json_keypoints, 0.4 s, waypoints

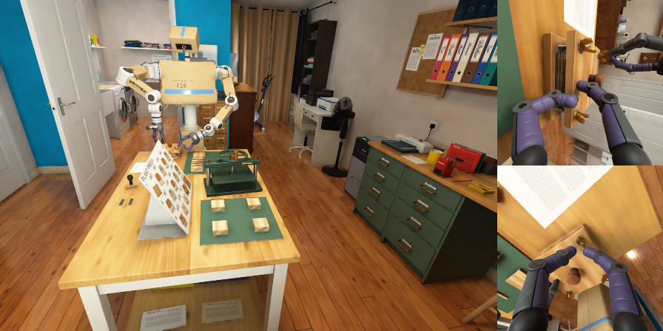R 368 -252 907, 0 0 -100, -78 -63 0, 9, tips 0 -14 145, 0 12 146. L 341 -121 870, 2 -90 -43, 0 -43 90, 0, tips 0 1 146, 0 -11 108. Base. Camera 1986 -213 1464, -85 32 -41, 33 94 5
{"right": {"points": [368.4, -251.9, 1026.6, 379.4, -243.1, 906.6, 357.1, -261.2, 906.7], "thumb": [0.0, -13.6, 145.4], "index": [0.0, 11.7, 145.9]}, "left": {"points": [339.1, -12.9, 920.9, 341.4, -125.6, 878.6, 341.4, -117.1, 860.5], "thumb": [0.0, 1.3, 146.5], "index": [0.0, -10.7, 108.2]}, "base": [0.0, 0.0, 0.000]}

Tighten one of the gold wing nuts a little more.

{"right": {"points": [367.2, -255.9, 1022.4, 376.3, -244.5, 902.3, 357.7, -267.7, 902.4], "thumb": [0.0, -13.6, 146.4], "index": [0.0, 12.7, 146.9]}, "left": {"points": [337.3, -12.4, 913.1, 339.4, -124.1, 868.3, 339.3, -115.2, 850.4], "thumb": [0.0, -15.4, 137.8], "index": [0.0, -11.1, 108.9]}, "base": [0.0, -0.1, 0.000]}
